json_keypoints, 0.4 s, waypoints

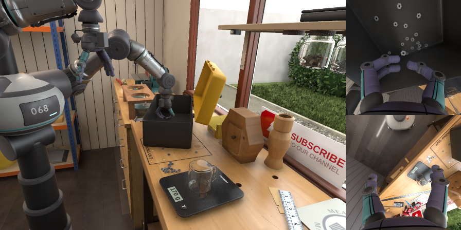R 325 23 357, 0 0 -100, 0 100 0, 83, tips 0 -50 96, 8 49 97, -8 49 97. L 317 384 109, 0 0 -100, 100 -6 0, 9, tips 0 11 83, 8 -10 85, -8 -9 83. Camera 722 -346 462, -42 83 -37, 89 46 3
{"right": {"points": [324.7, 22.9, 477.2, 324.7, -28.7, 357.2, 324.5, 74.5, 357.2], "thumb": [0.0, -49.8, 96.1], "index": [7.6, 49.0, 96.9], "middle": [-7.6, 49.0, 96.9]}, "left": {"points": [317.0, 384.2, 229.4, 331.4, 382.9, 109.4, 302.6, 384.5, 109.4], "thumb": [0.0, 10.6, 83.2], "index": [7.6, -10.1, 85.1], "middle": [-7.6, -8.8, 83.2]}}

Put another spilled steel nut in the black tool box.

{"right": {"points": [324.2, 22.6, 477.3, 324.2, -28.9, 357.3, 324.0, 74.3, 357.4]}, "left": {"points": [350.9, 344.4, 261.8, 365.5, 337.3, 141.8, 336.3, 350.6, 141.8], "thumb": [0.0, 13.0, 84.1], "index": [7.6, -11.5, 85.1], "middle": [-7.6, -11.8, 84.2]}}
